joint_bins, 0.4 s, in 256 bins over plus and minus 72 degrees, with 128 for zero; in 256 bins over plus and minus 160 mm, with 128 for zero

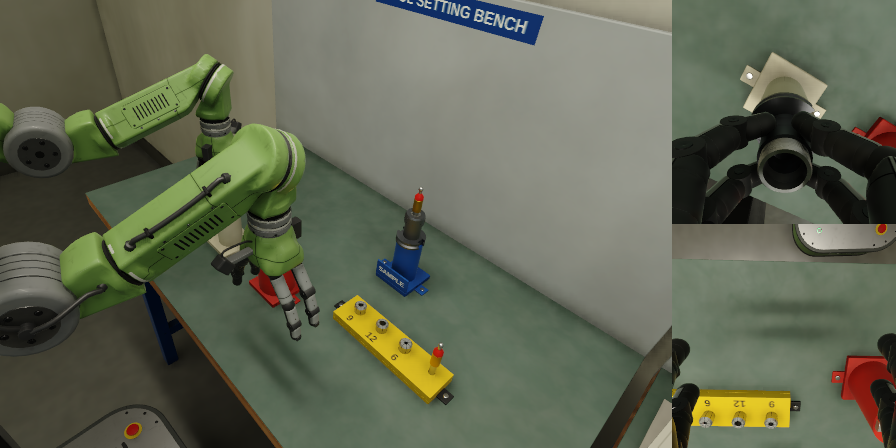R joints 16 -39 67 88 110 160 3, 365 -279 187, 0 0 -100, 0 100 0, 126, tips 18 -74 147, 18 74 147, -18 74 147, -18 -74 147. L joints -17 -3 49 63 125 141 -102, 499 66 153, 0 0 -100, 44 -90 0, 10, tips 20 12 145, 18 -13 145, -18 -12 145, -18 13 145. Torso joints 808. Base. Camera 89 -655 712, 58 53 -62, 70 -71 5

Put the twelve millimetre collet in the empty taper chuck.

128 128 128 128 128 128 128 255 128 128 128 128 128 128 128 128 128 128 128 128 128 128 129 128 127 129 127 0 128 124 125 128 133 124 128 134 124 128 122 124 128 128 128 128
